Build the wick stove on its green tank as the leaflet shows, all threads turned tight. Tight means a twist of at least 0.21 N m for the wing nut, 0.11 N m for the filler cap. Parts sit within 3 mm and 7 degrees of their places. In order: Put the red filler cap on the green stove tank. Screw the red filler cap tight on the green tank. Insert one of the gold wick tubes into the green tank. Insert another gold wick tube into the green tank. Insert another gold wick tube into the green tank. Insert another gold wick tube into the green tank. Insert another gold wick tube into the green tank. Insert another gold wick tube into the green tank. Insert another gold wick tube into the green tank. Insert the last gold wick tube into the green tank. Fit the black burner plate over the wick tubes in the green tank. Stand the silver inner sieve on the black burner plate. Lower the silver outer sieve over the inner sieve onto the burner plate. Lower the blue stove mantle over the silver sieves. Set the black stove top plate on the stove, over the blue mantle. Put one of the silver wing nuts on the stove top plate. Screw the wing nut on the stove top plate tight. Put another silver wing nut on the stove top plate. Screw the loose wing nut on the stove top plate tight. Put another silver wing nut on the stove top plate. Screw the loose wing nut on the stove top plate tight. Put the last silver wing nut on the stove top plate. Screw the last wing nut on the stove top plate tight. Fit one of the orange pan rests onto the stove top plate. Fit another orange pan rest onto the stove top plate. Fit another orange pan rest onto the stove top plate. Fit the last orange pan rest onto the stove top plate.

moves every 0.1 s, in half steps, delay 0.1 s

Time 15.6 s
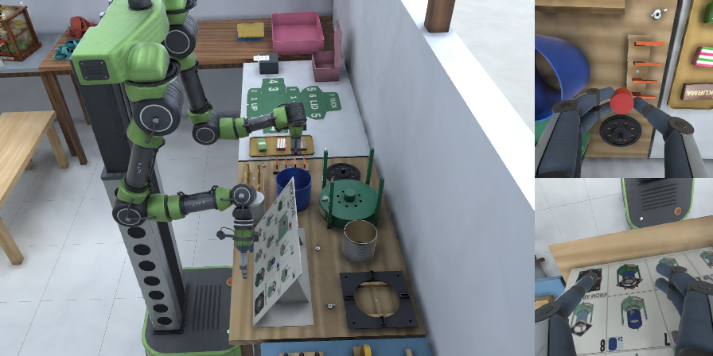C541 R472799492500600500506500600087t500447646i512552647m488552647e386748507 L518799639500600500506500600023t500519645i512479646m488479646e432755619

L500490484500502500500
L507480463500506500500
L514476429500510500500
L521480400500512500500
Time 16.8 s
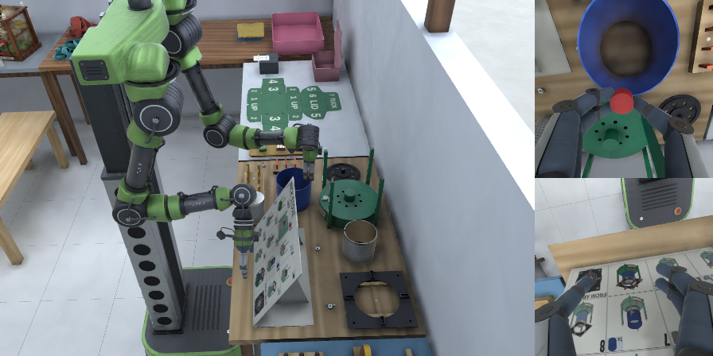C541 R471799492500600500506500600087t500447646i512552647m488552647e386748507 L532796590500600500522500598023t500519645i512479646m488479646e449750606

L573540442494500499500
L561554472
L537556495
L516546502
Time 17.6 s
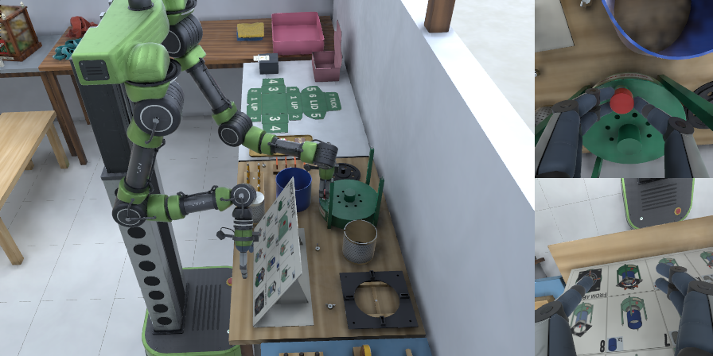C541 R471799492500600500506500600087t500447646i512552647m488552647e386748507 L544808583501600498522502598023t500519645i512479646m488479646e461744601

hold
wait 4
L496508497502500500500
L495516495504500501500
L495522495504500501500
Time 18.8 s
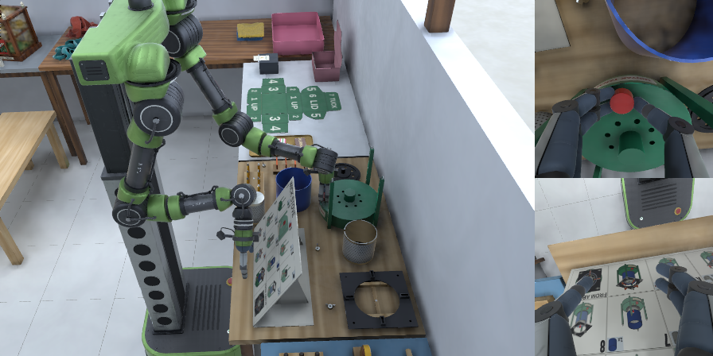C541 R472799492500600500506500600087t500447646i512552647m488552647e386748507 L544812582500600500522500598023t500520645i512480646m488480646e462744600

hold
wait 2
L498500500500540500500t500488496
L500500500500582500500t500489496i500510496m500511496
L500498500500612500500t500490497i500510497m500510497
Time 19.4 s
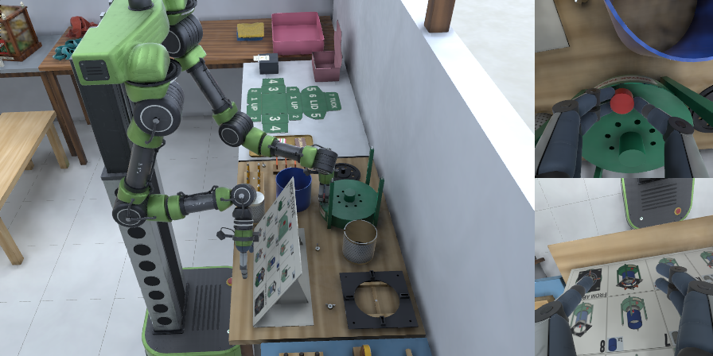C541 R472799492500600500506500600087t500447646i512552647m488552647e386748507 L544812582500600500533500594023t500520645i512480646m488480646e459746601

L498498500500620500500t500490497i500509497m500509497
L498498500500622498500t500490497
L500498500500614498500t500493498i500506498m500506498
L500498502500574498500t500497499i500502499m500502499
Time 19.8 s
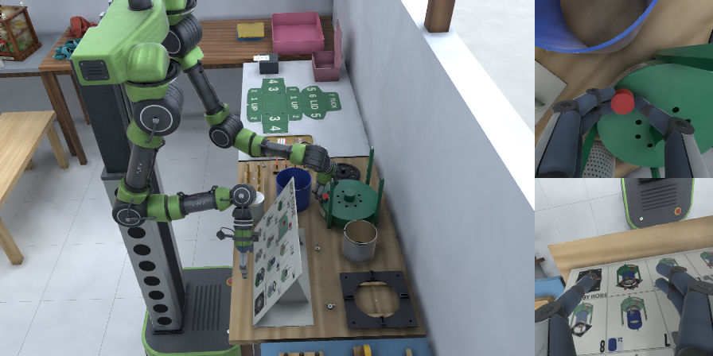C541 R471799492500600500506500600087t500447646i512552647m488552647e386748507 L544812581499600500587501549023t500520646i512480646m488480646e449750607

L500498502500530498500t500501500i500499500m500499500
Lt500502500i500498500m500498500
L498498502498492500500t500503500i500497500m500497500
L498500502498460500500t500504500i500496500m500496500
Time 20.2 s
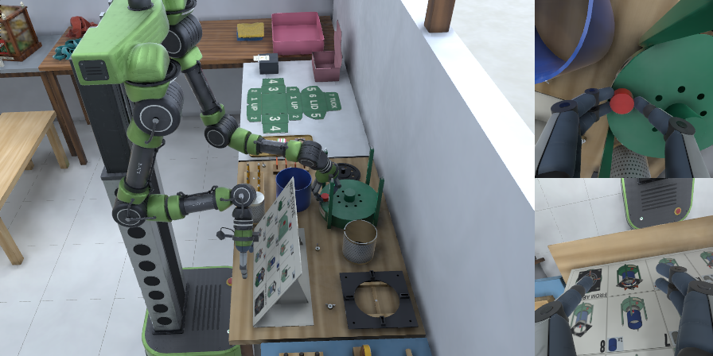C541 R471799492500600500506500600087t500447646i512552647m488552647e386748507 L544812582500600500596500529027t500522646i512478646m488478646e447751608

L498498502500422500500t500508500i500493500m500493500
L498498502500396500500i500495501m500495501
L498498502500386500500t500495500i500504501m500504501
L498498502502384500500t500495500i500504501m500504501
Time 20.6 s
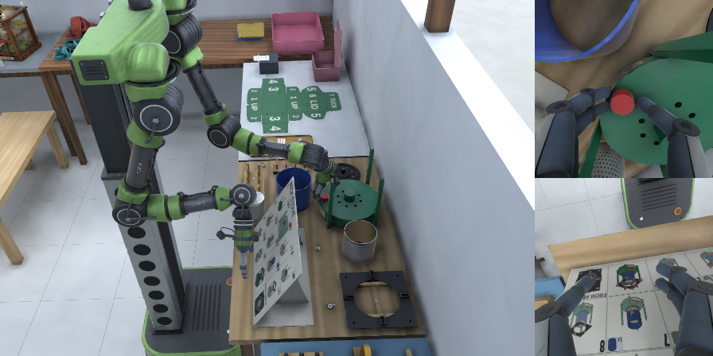C541 R471799492500600500506500600087t500447646i512552647m488552647e386748507 L544812582500600499573501568040t500529646i512472646m488472646e453748604

L498496502502390500500t500494500i500505500m500505500
L498496502502424500500t500494500i500506500m500506500
L498498502502460500500i500506500m500506500
Lt500494500i500506500m500506500
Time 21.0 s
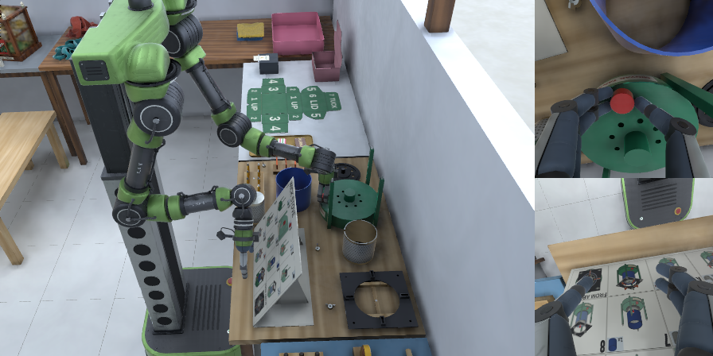C541 R472799492500600500506500600087t500447646i512552647m488552647e386748507 L544812582500600500524500597026t500521646i512478647m488478647e462744600

L498498502500498500500t500497499i500502499m500503499
Lt500493497i500505498m500505498
L498500502500508500500t500489495i500508496m500508496
L500500500500542500500i500509497m500509497
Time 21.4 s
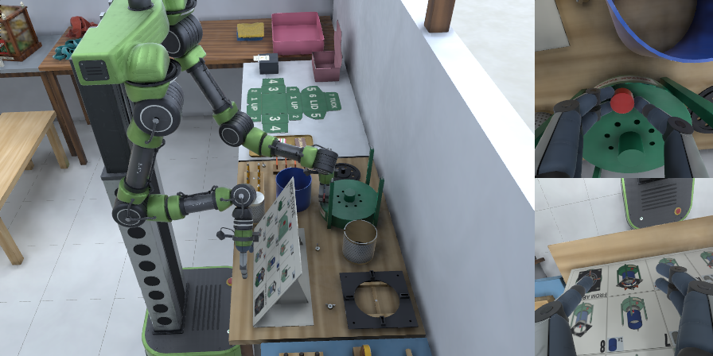C541 R471799492500600500506500600087t500447646i512552647m488552647e386748507 L544812582500600500521500598025t500521646i512479647m488479647e462744600

L500498500498580500500t500489496i500510497m500510497
L498498500498608500500
L498498500500618498500
L498498500500622498500i500509498
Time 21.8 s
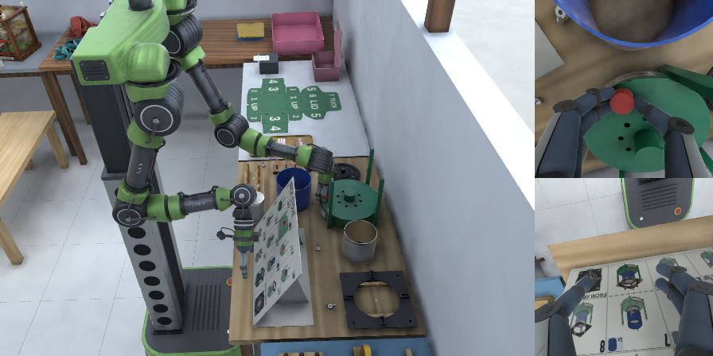C541 R472799492500600500506500600087t500447646i512552647m488552647e386748507 L544812582499600499556501583023t500520645i512480646m488480646e456747603

L498498500500614498500t500491497i500506498m500506498
L500496500500576498500t500497499i500502499m500502499
L500496502500532498500t500501500i500499500m500499500
L498498502498504498500t500502500i500498500m500498500
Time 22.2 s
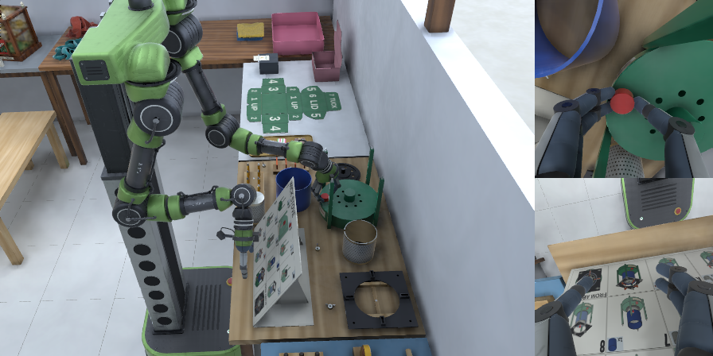C541 R471799492500600500506500600087t500447646i512552647m488552647e386748507 L544812582499600500596501529024t500520645i512479647m488479647e447751608

L498498502498490500500t500503500i500497500m500497500
L498498502500458500500t500504500i500496500m500496500
L498498502500424500500t500508500i500494500m500493500
L498500500500398500500m500495500
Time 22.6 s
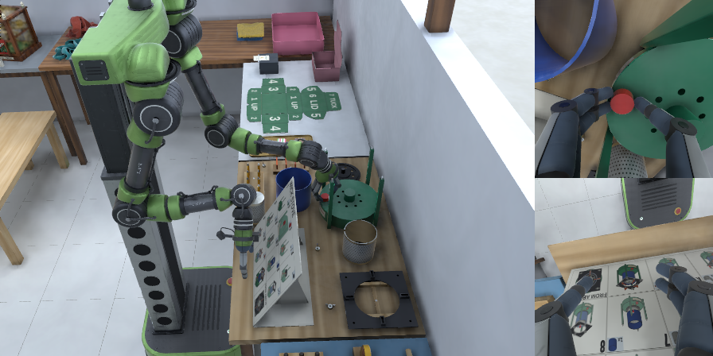C541 R471799492500600500506500600087t500447646i512552647m488552647e386748507 L544812582499600500591501541032t500524645i512475647m488475647e449750607

L498500502500386500500t500495500i500505500m500505500
L498498502502384500500t500495500i500505500m500505500
L498496502502390498500i500505500m500505500
L498496502502422498500t500495500i500505500m500505500
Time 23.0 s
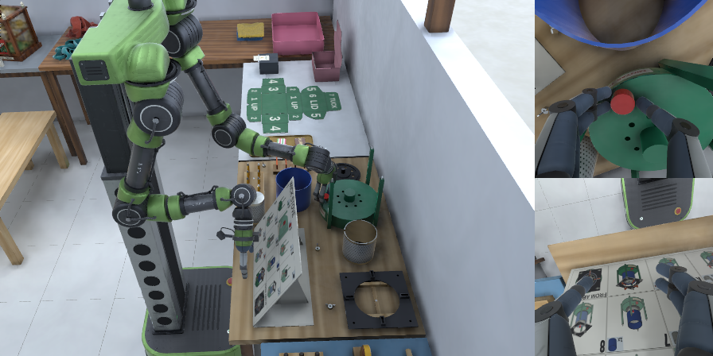C541 R472799492500600500506500600087t500447646i512552647m488552647e386748507 L544813582500600499546501589030t500524645i512477647m488477647e459746601

Lt500495500i500505500m500505500
Lt500495500i500502500m500505500
Lt500498499i500502499m500502499
Lt500494498i500505498m500505498
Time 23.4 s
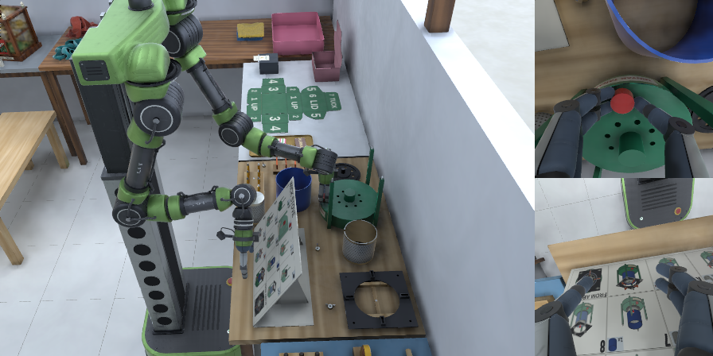C541 R471799492500600500506500600087t500447646i512552647m488552647e386748507 L544812582501600500521500598025t500521646i512479647m488479647e462744600

L500500502500506500500t500490496i500509497m500508497
L500500500500540500500t500491497i500508498
L500498500500580500500i500508498
L500498500500610500500
